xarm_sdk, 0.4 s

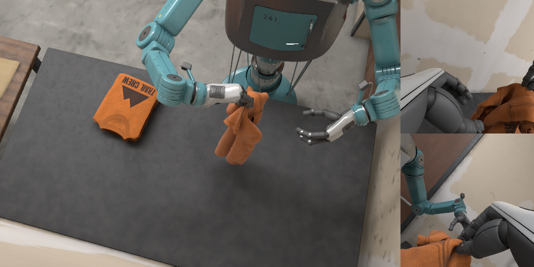R 453 -72 471, -12 56 -82, -6 82 57, 0, tips 14 38 126, 21 51 126, 5 53 127. L 458 106 414, -16 -89 -42, -98 18 -1, 42, tips 15 -19 124, 21 -75 126, 4 -76 125. Base. Camera 901 -85 1528, -30 -8 -95, -21 98 -2
right.set_servo_cartesian([453.3, -72.2, 471.5, 145.1, -3.9, -173.3])
right.set_gripper_position(0)
right.move_thumb(13.6, 37.8, 125.6)
right.move_index(21.2, 51.0, 125.9)
right.move_middle(5.1, 52.6, 126.6)
left.set_servo_cartesian([457.8, 106.2, 413.8, -179.3, -65.0, -101.2])
left.set_gripper_position(370)
left.move_thumb(15.0, -18.9, 124.2)
left.move_index(20.8, -75.3, 125.7)
left.move_middle(3.9, -76.1, 125.4)
base.move(0.0, 0.0, 0.0)

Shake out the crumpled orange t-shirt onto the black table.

right.set_servo_cartesian([433.5, -72.4, 471.7, 145.0, -3.9, -162.6])
right.move_thumb(20.1, 80.2, 103.0)
right.move_index(18.2, 23.9, 111.4)
right.move_middle(4.7, 36.6, 117.7)
left.set_servo_cartesian([440.7, 72.3, 423.8, -179.3, -65.0, -113.3])
left.set_gripper_position(383)
left.move_thumb(14.8, -17.9, 124.4)
left.move_index(20.8, -75.8, 125.8)
left.move_middle(3.9, -75.8, 125.4)
